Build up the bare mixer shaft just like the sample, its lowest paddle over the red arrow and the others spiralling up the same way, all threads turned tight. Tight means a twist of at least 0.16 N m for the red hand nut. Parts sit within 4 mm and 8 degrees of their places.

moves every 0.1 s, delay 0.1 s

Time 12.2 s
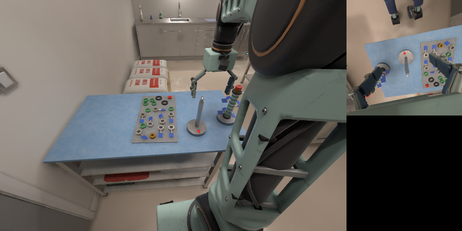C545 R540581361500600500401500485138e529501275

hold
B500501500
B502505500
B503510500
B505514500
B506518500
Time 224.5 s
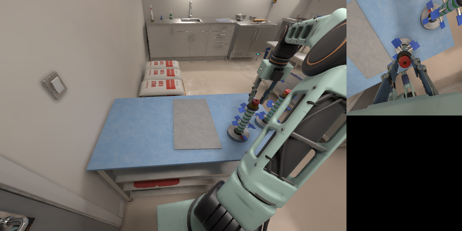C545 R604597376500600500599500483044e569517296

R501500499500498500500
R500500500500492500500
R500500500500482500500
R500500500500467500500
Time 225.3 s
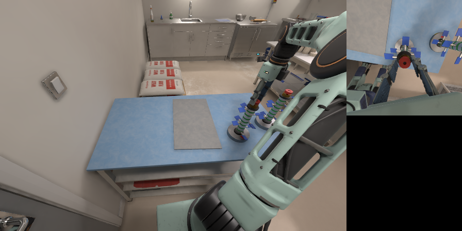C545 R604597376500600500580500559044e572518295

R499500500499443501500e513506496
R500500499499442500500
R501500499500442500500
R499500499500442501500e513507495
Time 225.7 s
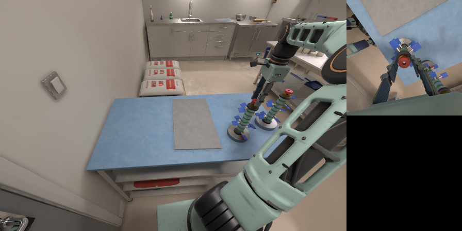C545 R604597375500600499506501600044e577520293

R500501500500442501500
R500501500500442500500e514508495
R499500500500442500500
R500500499500443500500
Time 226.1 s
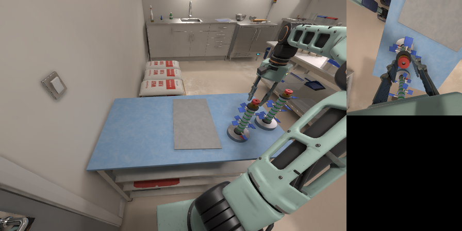C545 R604597375500600499427500568044e583523291

R501500499500442500500e514511496
R500500499500442500500
R501500500500443500500
R501500500500443500500e514512499
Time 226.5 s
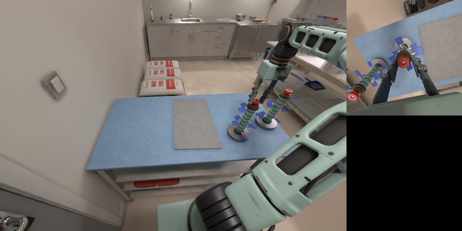C545 R604597375500600500401500487044e588527289

R501501500500442500500
R501501500500442500500e514514499
R500500500500441500500
R501500501500441500500
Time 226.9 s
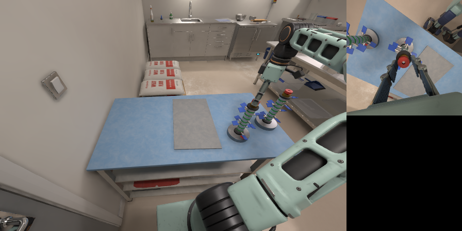C545 R605597375500600500446500416044e594533288

R501500500500442500500e512515501
R500501500500444500500
R500501500500449500500
R500500501500462500500
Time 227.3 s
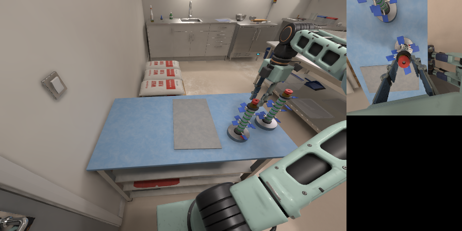C545 R605597375500600500530500405044e599539288

R500500501500476500500e505508502
R500500500500488500500
hold
hold
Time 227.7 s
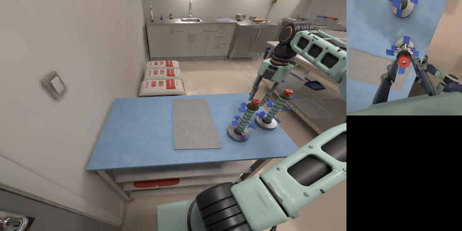C545 R605597375500600500558500419044e601542289

hold
R499500500
R499499500500500500483
hold
hold
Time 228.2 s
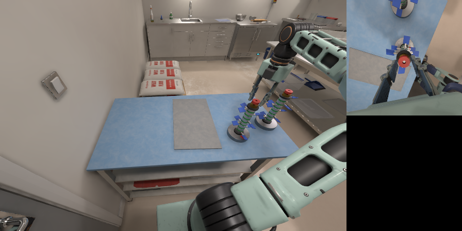C545 R605597375500600500558500418041e601542289

hold
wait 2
R500500500500501500492
R500500500500508500500
R500500500500518500500
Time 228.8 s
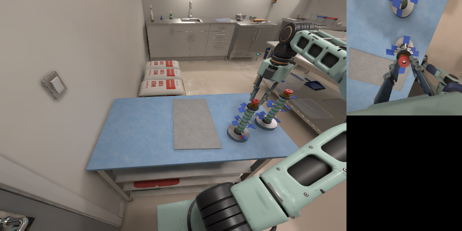C545 R605597375500600500558500418033e601542289

R500500499500533500500
R500500499499547500500e493490499
R499500499499554500500
R499500499500556500500
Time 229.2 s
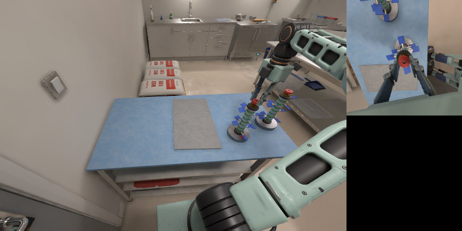C545 R605597375500600500513500401033e599538288

R499500498499558500500e489487500
R499500498499559500500
R499500498499558500500e488488501
R498500498499558500500
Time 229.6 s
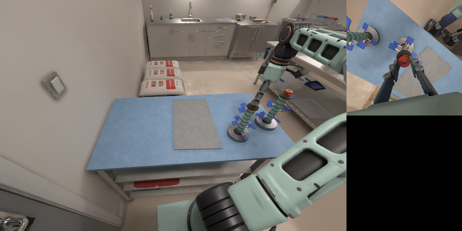C545 R605597375500600500433500425033e593532288

R498500498499557500500
R497500498499557500500e487490503
R497500498499557500500
R497500498499557501500
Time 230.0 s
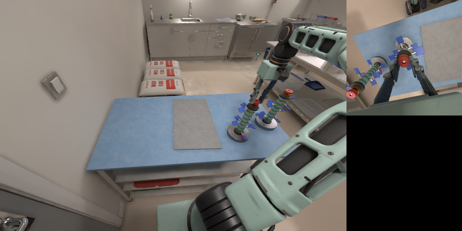C545 R605597375500600500400500505033e588527289

R497500499500557501500e488491504
R496500499500557500500
R496500499500558500500e488493504
R496500500500557501500e489494505
